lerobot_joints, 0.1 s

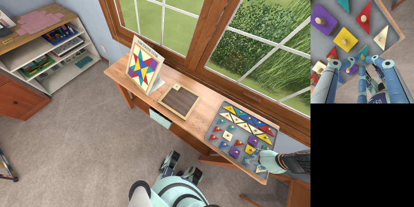R joints 27 22 123 12 25 128, 326 -187 52, -1 0 -100, -97 -24 1, 21, tips 0 -18 147, 16 9 147, -16 9 146. Torso joints 150. Base. Camera 32 247 689, 35 27 -90, 60 -80 0
{"j1.pos": 27.5, "j2.pos": 22.1, "j3.pos": 123.3, "j4.pos": 11.7, "j5.pos": 25.2, "j6.pos": 128.5, "grip.pos": 15, "thumb_x.pos": 0.0, "thumb_y.pos": -18.2, "thumb_z.pos": 146.6, "index_x.pos": 15.8, "index_y.pos": 9.2, "index_z.pos": 146.9, "middle_x.pos": -16.4, "middle_y.pos": 9.4, "middle_z.pos": 146.4, "t1.pos": 149.7, "forward.pos": 0.0, "left.pos": 0.0, "turn_left.pos": 0.0}

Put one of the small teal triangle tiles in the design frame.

{"j1.pos": 27.6, "j2.pos": 22.6, "j3.pos": 123.2, "j4.pos": 11.9, "j5.pos": 24.9, "j6.pos": 128.1, "grip.pos": 15, "thumb_x.pos": 0.0, "thumb_y.pos": -18.3, "thumb_z.pos": 146.6, "index_x.pos": 16.0, "index_y.pos": 9.2, "index_z.pos": 146.9, "middle_x.pos": -16.2, "middle_y.pos": 9.4, "middle_z.pos": 146.4, "t1.pos": 149.7, "forward.pos": 0.0, "left.pos": 0.0, "turn_left.pos": 0.0}
